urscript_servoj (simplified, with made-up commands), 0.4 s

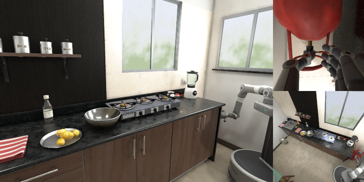R joints 89 88 3 85 -23 -81 -64, 290 -656 564, 70 -67 -25, 69 73 1, 19, tips 0 -22 176, 30 20 178, 0 20 178, -30 21 178. Torso joints 661. Base. Camera 1225 1495 1346, 10 -97 -21, -99 -10 1
servoj([1.5477, 1.5413, 0.0565, 1.4843, -0.4007, -1.4169, -1.1136])
rq_move(223)
set_thumb([0.000, -0.022, 0.176])
set_index([0.030, 0.020, 0.178])
set_middle([0.000, 0.020, 0.178])
set_ring([-0.030, 0.021, 0.178])
set_torso([0.661])
set_base([0.000, 0.000, 0.0000])

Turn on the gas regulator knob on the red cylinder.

servoj([1.4770, 1.6162, 0.0584, 1.3002, -0.3958, -1.3186, -1.0860])
rq_move(221)
set_thumb([0.000, -0.023, 0.176])
set_middle([0.000, 0.021, 0.178])
set_base([0.000, 0.000, -0.0005])
